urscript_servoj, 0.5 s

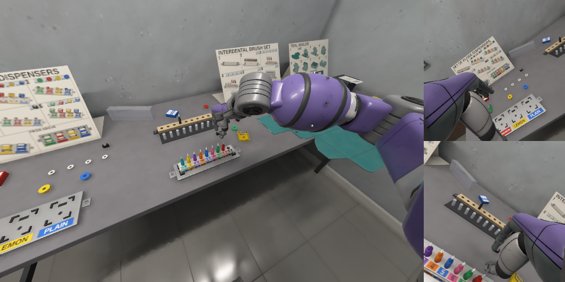R joints 98 66 -66 127 47 -76 62, 518 -222 113, 7 0 -100, 100 -1 7, 14, tips 15 27 124, 15 66 126, 7 45 66, -10 42 60. L joints 123 93 -46 125 96 -95 33, 378 358 323, 0 0 -100, -100 0 0, 96, tips 15 12 123, 21 -106 124, 4 -106 125, -13 -107 122. Torso joints 338. Base. Head -25 45. Camera 184 -35 441, 64 -31 -70, -43 -90 0
servoj([1.7093, 1.1435, -1.1496, 2.2092, 0.8269, -1.3242, 1.0741]) # right
rq_move(219) # right
set_thumb([0.015, 0.027, 0.124]) # right
set_index([0.015, 0.066, 0.126]) # right
set_middle([0.007, 0.045, 0.066]) # right
set_ring([-0.010, 0.042, 0.060]) # right
servoj([2.1386, 1.6233, -0.7998, 2.1827, 1.6685, -1.6547, 0.5762]) # left
rq_move(0) # left
set_thumb([0.015, 0.012, 0.123]) # left
set_index([0.021, -0.106, 0.124]) # left
set_middle([0.004, -0.106, 0.125]) # left
set_ring([-0.013, -0.107, 0.122]) # left
set_torso([0.338])
set_base([0.000, 0.000, 0.0000])
set_head([-0.4447, 0.7779])

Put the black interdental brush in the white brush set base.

servoj([1.8358, 0.7700, -1.1783, 1.6920, 0.8612, -1.3212, 0.8756]) # right
rq_move(218) # right
set_thumb([0.015, 0.026, 0.124]) # right
set_index([0.015, 0.068, 0.126]) # right
set_middle([0.006, 0.044, 0.074]) # right
set_ring([-0.010, 0.040, 0.066]) # right
servoj([2.1365, 1.6253, -0.8022, 2.1836, 1.6681, -1.6506, 0.5755]) # left
set_base([0.000, 0.000, -0.0001])
set_head([-0.4431, 0.7775])
